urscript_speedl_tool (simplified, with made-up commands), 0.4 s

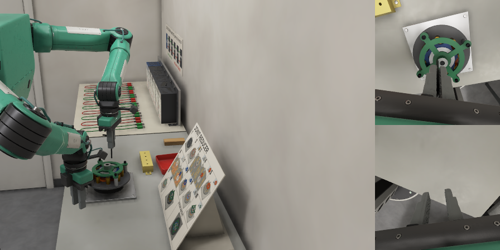R -334 722 1157, -1 100 0, 74 1 -67, 26. L -279 660 1464, 0 100 0, -20 0 -98, 5. Base. Camera 843, 0 37 93, 100 -1 0

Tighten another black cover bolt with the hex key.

right: speedl(in_tool([0.000, 0.000, 0.000, 0.00, 0.00, 0.00]), a=5)
right: rq_move(195)
left: speedl(in_tool([0.047, -0.039, 0.000, 0.01, 0.00, -2.04]), a=5)
left: rq_move(254)
set_base([0.000, 0.000, 0.000])
